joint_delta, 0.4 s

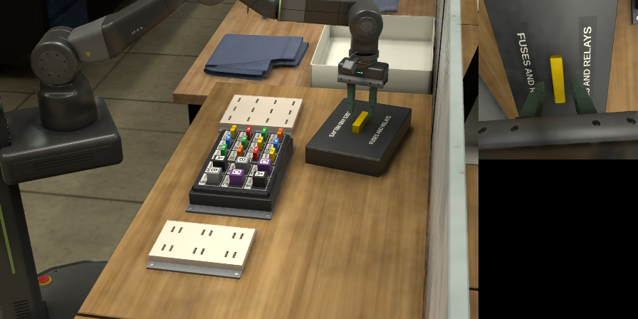R joints 22 71 24 0 85 -68, 727 -342 95, 0 0 -100, -72 69 0, 39. Torso joints 487. Base. Camera -73 -1904 963, 26 83 -50, 95 -32 -4

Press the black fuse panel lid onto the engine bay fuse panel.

R500517516500467500500 B500500500
